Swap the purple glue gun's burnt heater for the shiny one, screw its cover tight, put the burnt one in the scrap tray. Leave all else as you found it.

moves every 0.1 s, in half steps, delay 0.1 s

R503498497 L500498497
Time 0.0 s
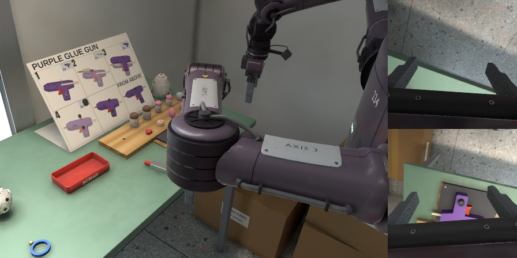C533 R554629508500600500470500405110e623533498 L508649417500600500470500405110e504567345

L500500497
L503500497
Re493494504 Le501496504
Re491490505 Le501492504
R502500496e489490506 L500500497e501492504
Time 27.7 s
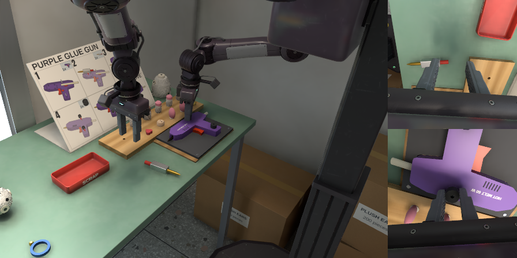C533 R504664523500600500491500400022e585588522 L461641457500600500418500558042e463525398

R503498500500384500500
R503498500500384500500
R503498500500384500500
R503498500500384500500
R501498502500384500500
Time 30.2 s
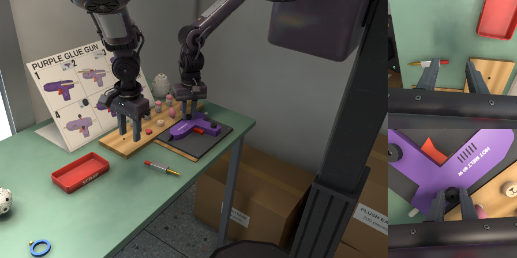C533 R504664523500600500405500469022e553545551 L461641457500600500418500558042e463525398

hold
hold
R503498500500502500512
hold
R502498499500500500500
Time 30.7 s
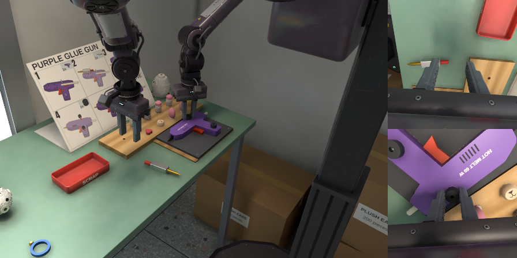C533 R504664523500600500406500467022e552544551 L461641457500600500418500558042e463525398

hold
R503498500
hold
R503498500500526500500
R503498500500574500500
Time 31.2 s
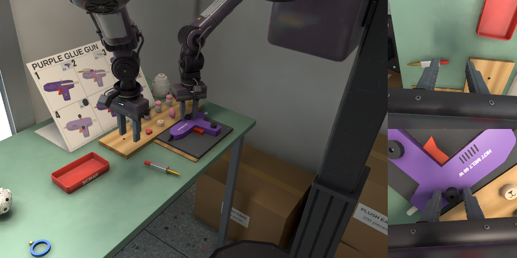C533 R504663523500600500405500469034e552544551 L461641456500600500418500558042e463525398

R504500502500608500500
R504500502500618500500
R503500500500618500500
R503500500500616500500
R503498500501616502500
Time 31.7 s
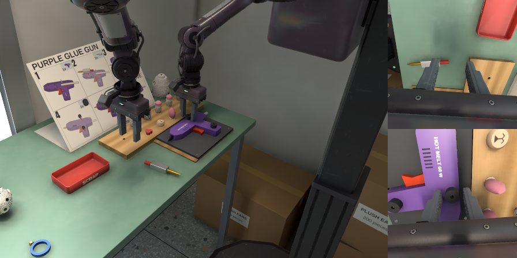C533 R504664523500600500424501565034e558552552 L461641457500600500418500558042e463525398

R503498500501616502500
R503500500500618500500
R503500500500618500500
R504498499500616500500
R503498500500616500500
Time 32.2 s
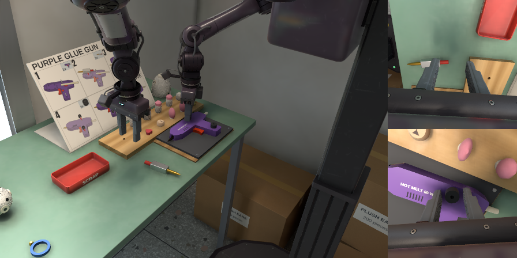C533 R504664523500600500526500597034e565561550 L461641457500600500418500558042e463525398

R503500500500618500500
R502500499500616500500
R503498500502616499500
R502498499502616499500
R503500497500618500500
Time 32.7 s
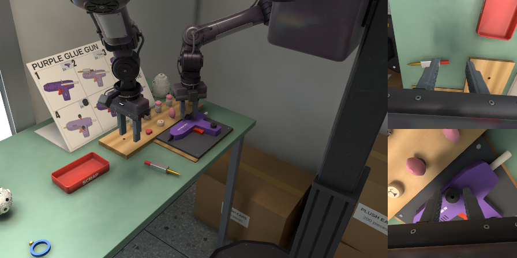C533 R504663523500600500598500519034e571569546 L461641457500600500418500558042e463525398

R503500497501618502500
R503498500501616502500
R503498500500616500500
R503500500500616500500
R502500499500618500500
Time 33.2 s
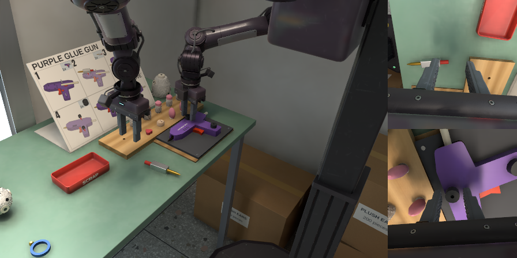C533 R504663523500600500560500420034e576576540 L461641457500600500418500558042e463525398

R502498499500618500500
R503498500500616500500
R502498499500616500500
R503498500502618499500
R503500500503616500500
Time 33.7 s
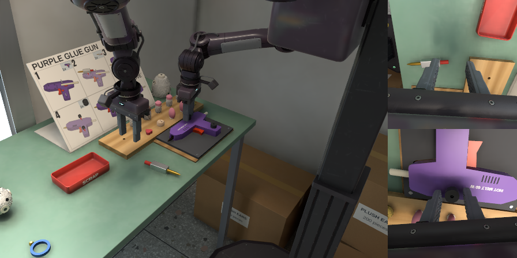C533 R503663523500600499453500412034e581584529 L461641457500600500418500558042e463525398

R502500499501616502500
R503498500501616502500
R503498500500616500500
R503498500501616502500
R502498499501616502500
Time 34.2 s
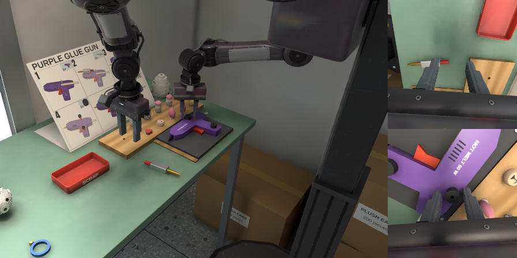C533 R504664523501600499400501504034e587590515 L461641456500600500418500558042e463525398

R502500499501616502500e508504475
R503500500503616500500
R501498502503614500500
R503498500500612500500
R502498499501610502500
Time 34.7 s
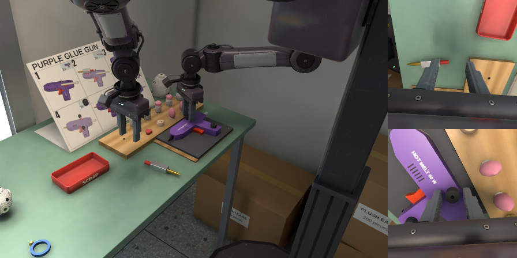C533 R504664523501600500460500592034e591592506 L461641457500600500418500558042e463525398

R500498500501610502500e487500472
R501498502501592502500e477498469
R504500499502548499500
R504500499502512499500
hold
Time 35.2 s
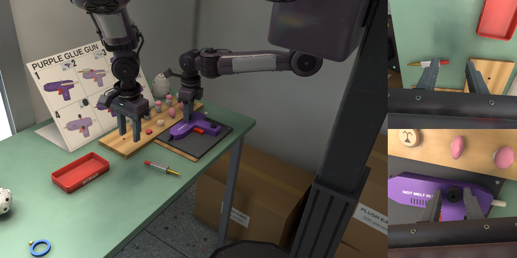C533 R503663523500600499533500594034e589592499 L461641456500600500418500558042e463525398

hold
R503498500500500500478
hold
hold
hold
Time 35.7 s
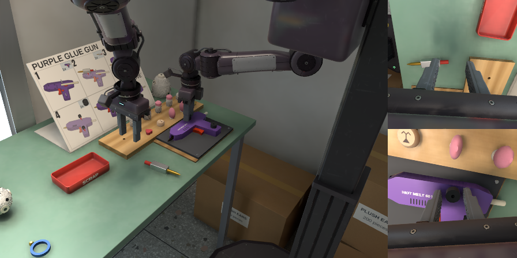C533 R504663523500600500534500594034e589592499 L461641456500600500418500558042e463525398

hold
hold
hold
hold
R503500500500480500500
R503500500500434500500e496500501
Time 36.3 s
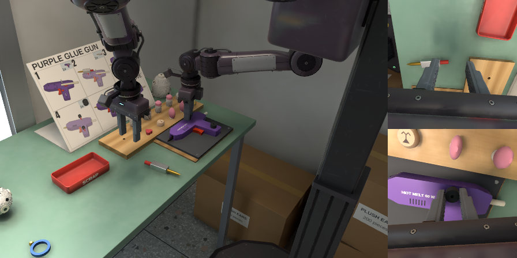C533 R504663523500600500534500594022e589592499 L461641457500600500418500558042e463525398

R503498500500398500500
R503500500500386500500
R503500500498382501500
R503500500498384501500
R503500500500384500500
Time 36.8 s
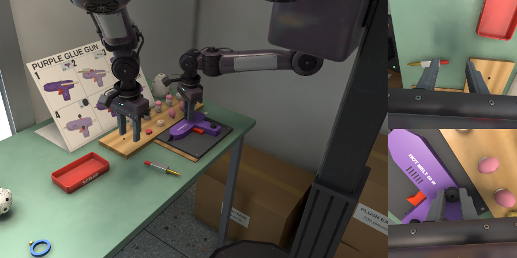C533 R503663523500600500448500585022e590592502 L461641457500600500418500558042e463525398

R503500500500384500500
R503500500500382500500
R504500499500382500500e487494531
R504500499499384498500
R503500500499384498500
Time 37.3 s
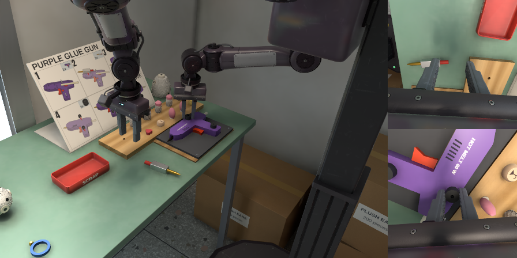C533 R504663523500600500401500489022e591591508 L461641456500600500418500558042e463525398

R503500500500384500500
R503500500500384500500
R503498500500384500500
R503498500500384500500e470480555
R501498502500384500500
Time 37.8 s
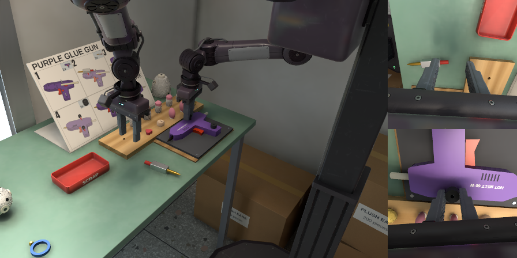C533 R504663523500600500466500406022e587589518 L461641456500600500418500558042e463525398

R501498502500384500500
R503498500500384500500
R503498500500384500500
R501498502500384500500
R501498502500384500500
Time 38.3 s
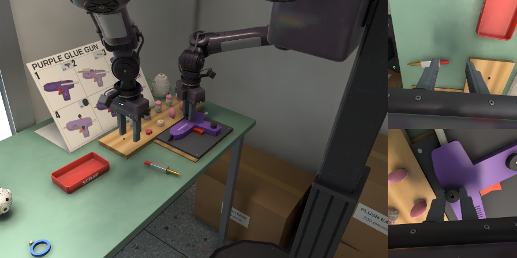C533 R504663523500600500570500429022e580582533 L461641456500600500418500558042e463525398

R503498500500384500500
R503498500500384500500
R502498499500382500500
R502498499500382500500
R503498500500384500500
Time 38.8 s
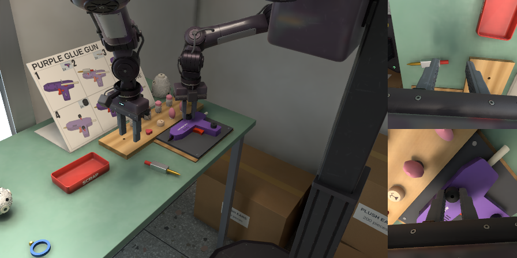C533 R504663523500600500595500533022e575574542 L461641457500600500418500558042e463525398

R503498500500384500500
R503498500500382500500
R502498499500382500500
R502498499500384500500
R503498500500384500500
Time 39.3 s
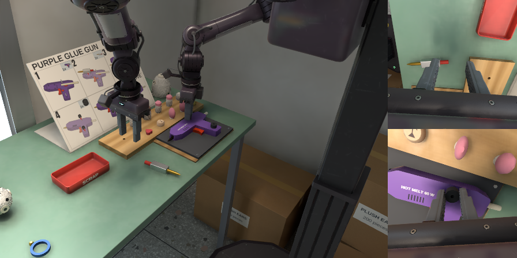C533 R504663523500600500512500599022e569566548 L461641457500600500418500558042e463525398

R503498500500382500500
R502498499500382500500
R502498499500384500500
R502498499500382500500
R502498499500392500500
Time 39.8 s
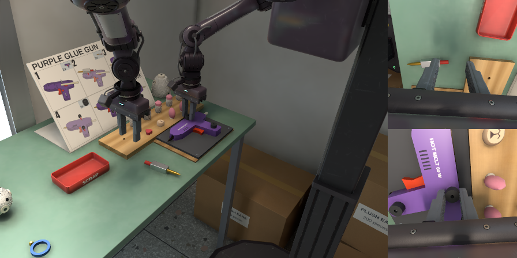C533 R504663523500600500416500554022e563557551 L461641457500600500418500558042e463525398

R502498499500414500500
R502498499500432500500e469466497
R502498499500440500500e458452493
R503496500500452500500e458450490
R503492500500476500500
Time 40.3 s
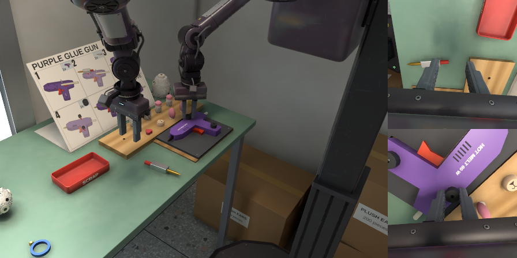C533 R504663523500600500403500477022e555547552 L461641457500600500418500558042e463525398

R503490500
R503492500
hold
hold
hold
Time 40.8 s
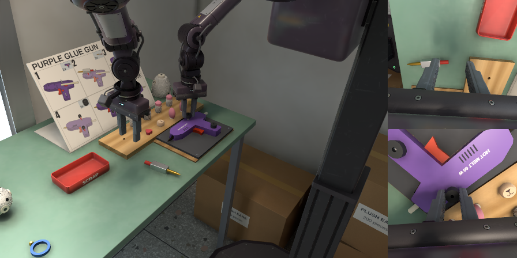C533 R504662523500600500406500466022e552543551 L461641457500600500418500558042e463525398

R503488500
R503478497500506500500
R503482487500540500500
R504494473500576500500
R506500464500596500500
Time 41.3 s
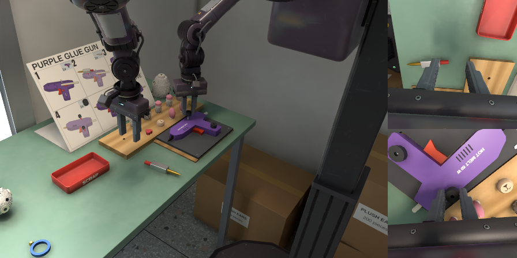C533 R503659522500600500402500479022e553542553 L461641456500600500418500558042e463525398

R505498462500604500500
R504498461500608500500
R504500461501610502500
R505500462501610502500
R505498459500610500500
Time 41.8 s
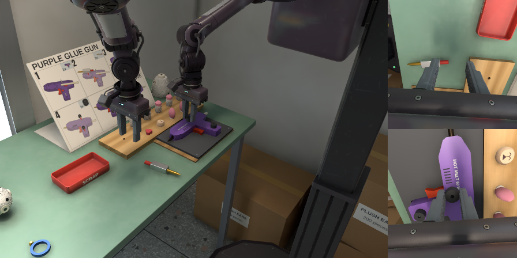C533 R504659512500600500429500570022e557553550 L461641456500600500418500558042e463525398

R504498461500610500500
R504500461500610500500
R505500462500610500500
R505500462501610502500
R504498461501610502500
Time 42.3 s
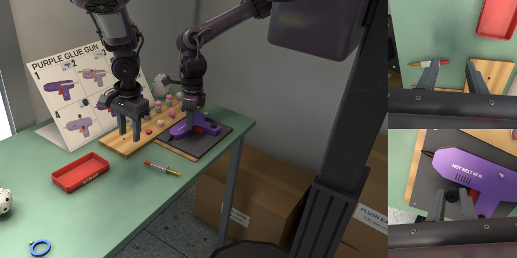C533 R505659501500600500526500597022e561564543 L461641456500600500418500558042e463525398

R504498461500610500500
R505500462500610500500
R505504465500610500500
R504514476500610500500
R503526487500608500500
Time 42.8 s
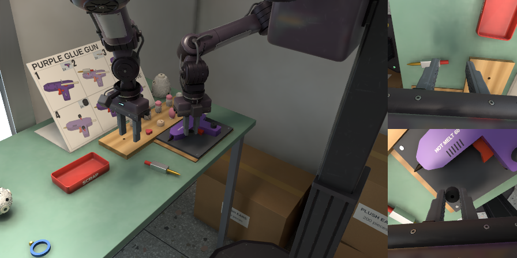C533 R505659490500600500597500525022e565574534 L461641456500600500418500558042e463525398

R503532495500604500500
R503532500501594502500
R503530503501556502500
R503526500501520502500
R503514500
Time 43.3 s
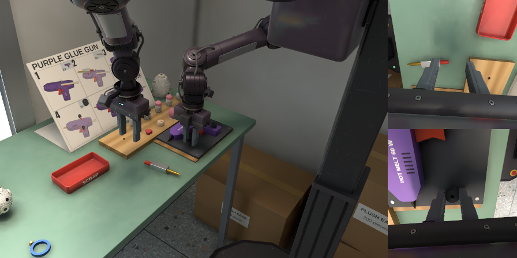C533 R505668489500600500582500443022e570581526 L461641456500600500418500558042e463525398

R503504500
R503500500498500501500
hold
hold
R503500500500500500518
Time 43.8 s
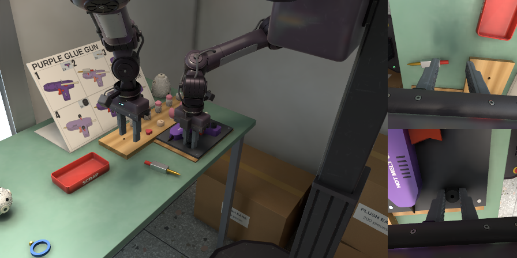C533 R505669489500600500581500441022e571581526 L461641456500600500418500558042e463525398

hold
hold
hold
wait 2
R503496500500502500500
R503480500500510500500
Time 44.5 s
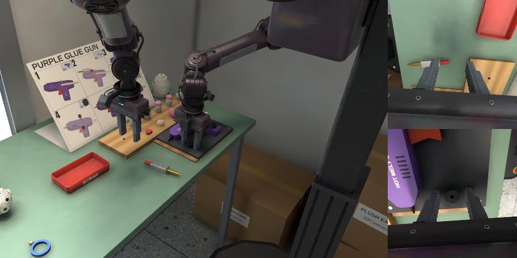C533 R505670488500600500581500441040e571581526 L461641456500600500418500558042e463525398

R503464500500524500500
R503460500500556500500
R503464500500590500500
R505470503500604500500
R510478510500606500500
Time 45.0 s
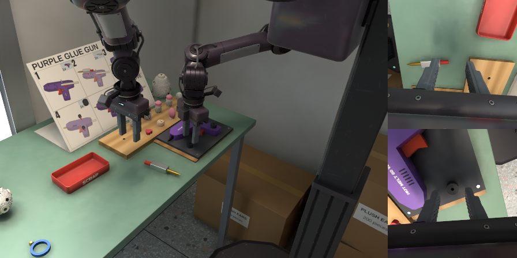C533 R505663489500600500558500419040e575584522 L461641456500600500418500558042e463525398

R520488518500606500500
R523496522500606500500
R526498525502608499500e546516470
R524498527502606499500
R524500527501606502500
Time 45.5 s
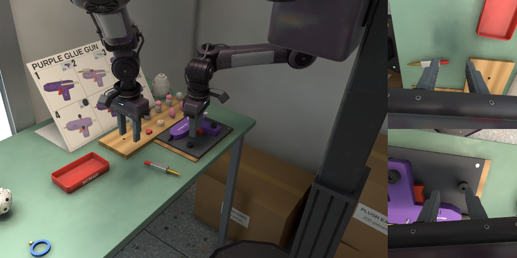C533 R509659493500600500461500408040e589591511 L461641456500600500418500558042e463525398

R526500525501606502500
R526498525501604502500
R526498525500604500500
R526500525500606500500
R523500525503606500500
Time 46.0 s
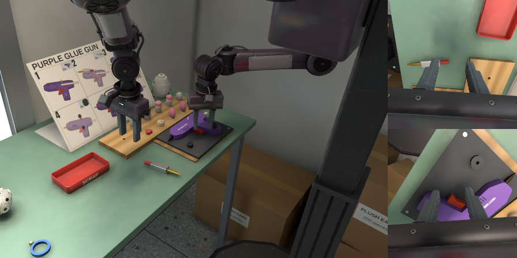C533 R516659501500600499400500496040e603592504 L461641456500600500418500558042e463525398

R524500527503606500500
R526500525501606502500
R526498525501604502500
R523498525500602500500
R522500523500594500500e509500482
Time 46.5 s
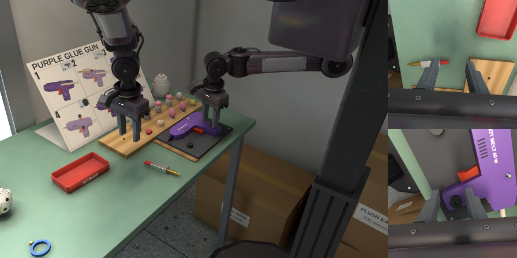C533 R523659508500600500445500584040e612592501 L461641456500600500418500558042e463525398

R520500518500576500500e500500484
R512498508503544500500e496500493
R504498502503514500500e494500502
hold
hold
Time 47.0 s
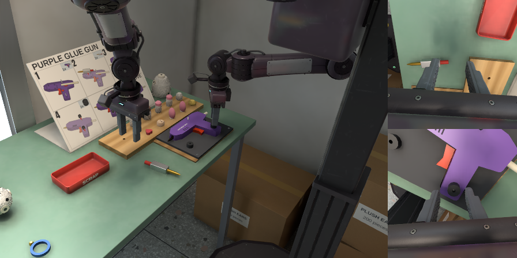C533 R526659511500600500499500600040e614592497 L461641456500600500418500558042e463525399

R503508503500528500503
R503514503500558500500e475502479
R503516500500572500500e461502465
R502516499500576500500e451500453
R502516499502570499500e452496451
